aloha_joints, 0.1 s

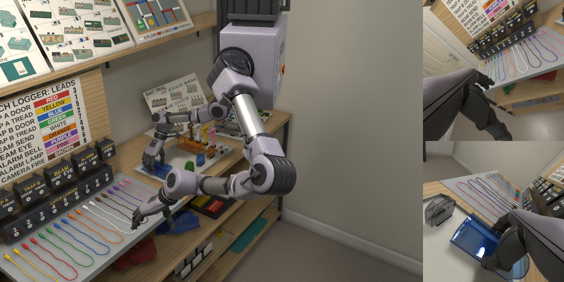R joints 20 1 58 39 -71 -83, 493 -179 40, 0 0 -100, 31 95 0, 51, tips 15 12 125, 23 79 126, 5 78 125, -14 78 122, -34 76 109. L joints -57 48 129 -5 -36 52, 246 377 204, 0 0 -100, -100 0 0, 96, tips 15 12 123, 26 -105 124, 5 -106 125, -16 -106 122, -40 -102 103. Torso joints 793. Base. Camera -222 1272 1060, 25 -84 -49, -96 -28 -2
[-0.993, 0.845, 2.247, -0.086, -0.632, 0.914, 1.00, 0.015, 0.012, 0.123, 0.026, -0.105, 0.124, 0.005, -0.106, 0.125, -0.016, -0.106, 0.122, -0.040, -0.102, 0.103, 0.351, 0.021, 1.021, 0.675, -1.233, -1.446, 0.53, 0.015, 0.012, 0.125, 0.023, 0.079, 0.126, 0.005, 0.078, 0.125, -0.014, 0.078, 0.122, -0.034, 0.076, 0.109, 0.793, 0.000, 0.000, 0.000]

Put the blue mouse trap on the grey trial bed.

[-0.994, 0.846, 2.247, -0.087, -0.632, 0.915, 1.00, 0.015, 0.012, 0.123, 0.026, -0.105, 0.124, 0.005, -0.106, 0.125, -0.016, -0.106, 0.122, -0.040, -0.102, 0.103, 0.349, 0.021, 1.025, 0.674, -1.235, -1.444, 0.37, 0.016, 0.027, 0.123, 0.022, 0.071, 0.125, 0.005, 0.076, 0.124, -0.014, 0.074, 0.122, -0.033, 0.074, 0.109, 0.793, 0.000, 0.000, 0.000]
